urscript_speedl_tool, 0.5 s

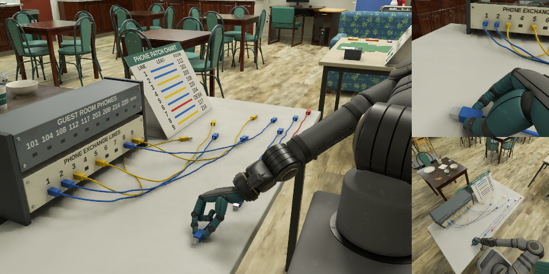R -10 477 623, -37 74 -56, -84 0 54, 3, tips 13 29 104, 13 53 105, 6 37 55. Base. Camera 1312, 0 39 92, 100 0 0

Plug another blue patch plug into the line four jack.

speedl(in_tool([0.012, 0.075, -0.084, -0.23, 0.00, 0.25]), a=5)
rq_move(255)
set_thumb([0.000, 0.000, 0.000])
set_index([0.000, 0.000, 0.000])
set_middle([0.000, 0.002, -0.006])
set_base([0.000, 0.000, 0.000])
